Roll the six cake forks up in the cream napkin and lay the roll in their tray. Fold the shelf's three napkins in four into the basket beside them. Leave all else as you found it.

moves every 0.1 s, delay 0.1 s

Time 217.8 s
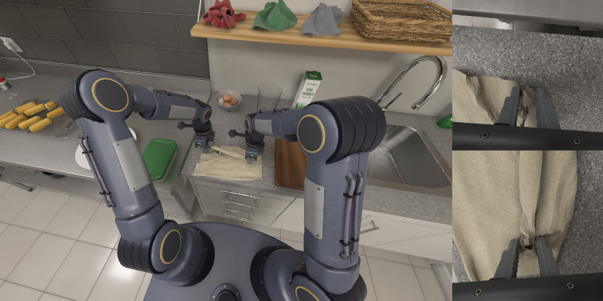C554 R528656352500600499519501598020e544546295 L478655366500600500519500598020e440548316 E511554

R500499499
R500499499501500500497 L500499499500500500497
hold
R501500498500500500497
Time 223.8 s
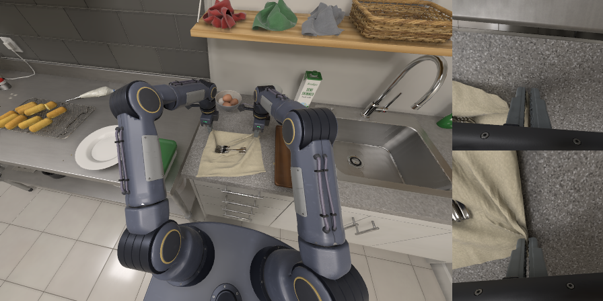C554 R538654387500600500519500598003e547566314 L481654395500600500519500598007e448562331 E511554

hold
hold
L501499499500500500497
L501499499500500500497
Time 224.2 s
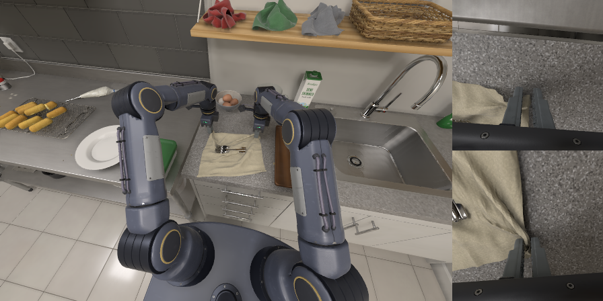C554 R539655388500600499519501598009e547567315 L481654396500600500519500598009e448563332 E511554

hold
hold
hold
hold
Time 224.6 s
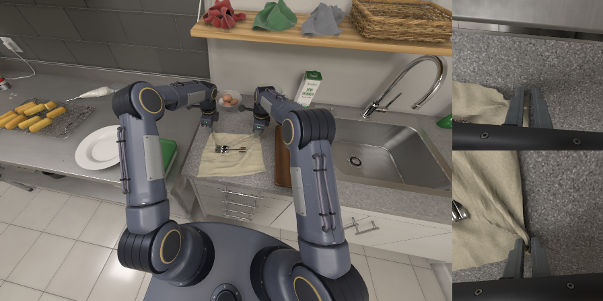C554 R539655388500600499519501598009e547567315 L481654396500600500519500598009e448563332 E511554

R500499499501500500509 L500499499501500500509
hold
L500499499500500500500
hold
hold
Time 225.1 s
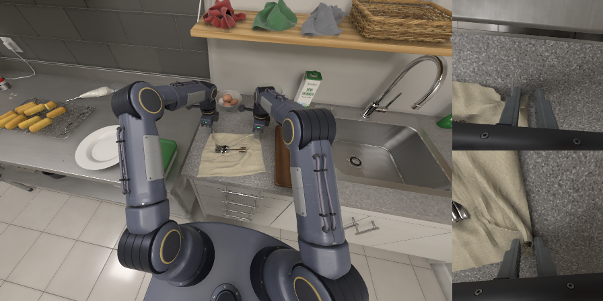C554 R539655388500600500519500598018e547567315 L481654396500600500519500598018e448563332 E511554

hold
R500500498500500500509 L501499498500500500510
hold
R501498499 L501498499
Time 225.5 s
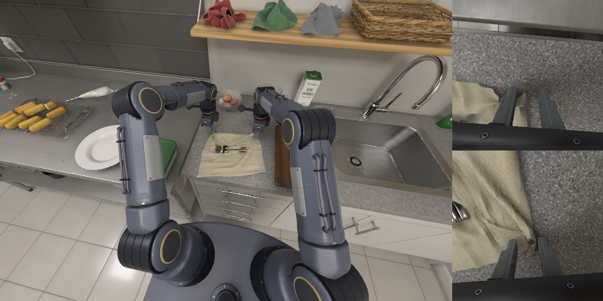C554 R539655388500600500519500598027e547567315 L481655395500600500519500598028e448563332 E511554

R501494500 L500495500
R501489501 L500490501500500500503
R501483502 L501484502
R501479502 L501481502
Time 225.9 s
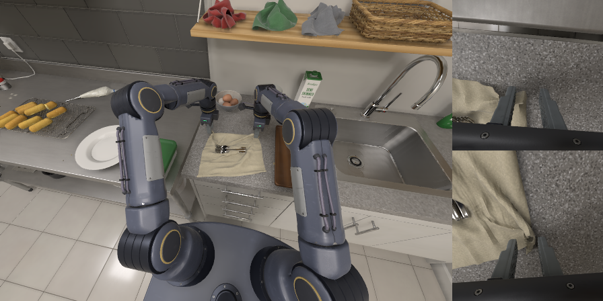C554 R539652388500600500519500598027e547567315 L481652396500600500519500598031e448563332 E511554

R501480502 L501481502
R501485500 L501484501500500500508
R500492498 L502489498
R499497495500500500503 L501493495501500500505
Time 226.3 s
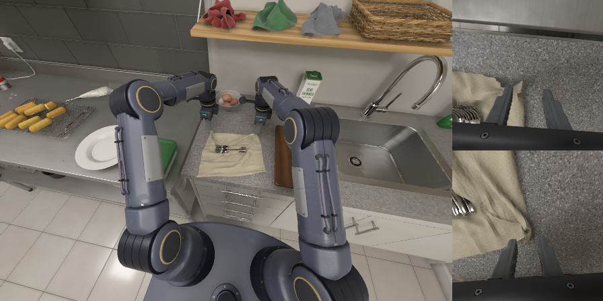C554 R539645389500600500519500598027e548565314 L482645397500600500519500598039e449561330 E511554

R498500490 L501495491
R497499486 L501495487500500500506
R496499482 L502495483
R496499479e503486489 L502495479500500500505
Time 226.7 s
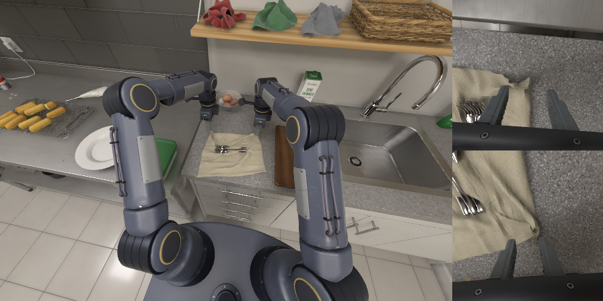C554 R538645385500600500519500598030e547562311 L482643393500600500519500598050e448558328 E511554

R495499474 L503496475
R494499471 L503497473500500500506
R493499467 L503497470
R492499466500500500503 L503497468500500500505
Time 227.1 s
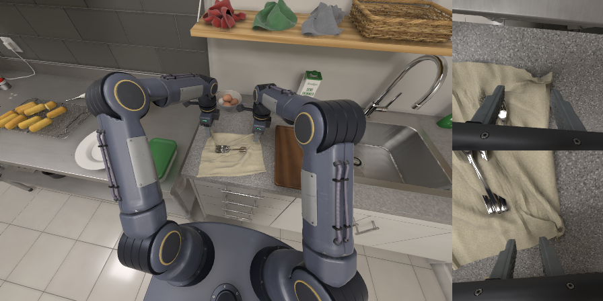C554 R535644375500600500519500598030e548554305 L483642383500600500519500598061e445552322 E511554

R492499463 L503498464
R493499464 L503498466
R495499476 L502499478
L501499492
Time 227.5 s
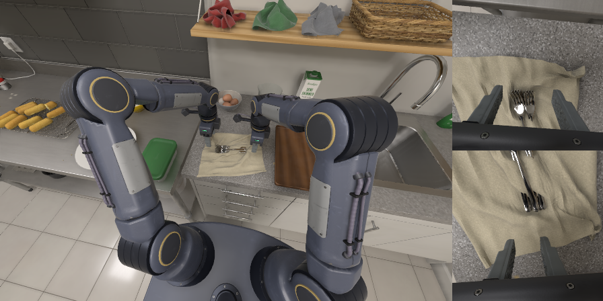C554 R532644360500600500519499598033e548545296 L484641370500600501519499598066e443546315 E511554

R500500499
hold
hold
hold
R499504503500500500497 L505502498500498500497
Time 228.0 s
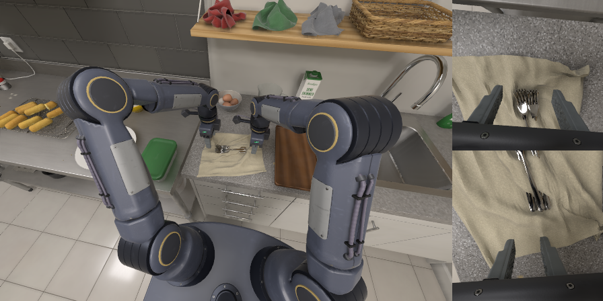C554 R532644360500600500519500598033e548544294 L484641369500600500519500598066e443545313 E511554

R498508508 L510505497500496500500
R497510509 L512507496500496500500
R498509507 L511507497500496500500
R498509505500500500497 L509507497500495500497
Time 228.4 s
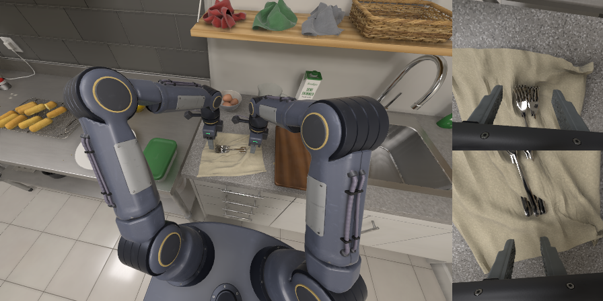C554 R531647362500600500519500598031e547547297 L487643368500600500515500599063e445546315 E511554

R498508503 L507508498500495500500
R499508501 L504509499500497500497
R500508500 L503509499
R500508499 L502509499501500500497
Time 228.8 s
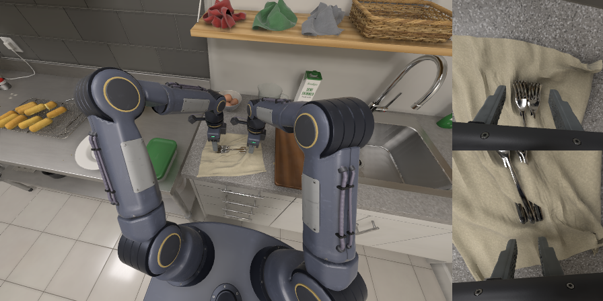C554 R530651364500600500519500598028e545550300 L490647368500600500509500600057e447547317 E511554

R499507499 L502510499
R499507499 L502511499
R500507499 L502512499
R501507499 L501512499
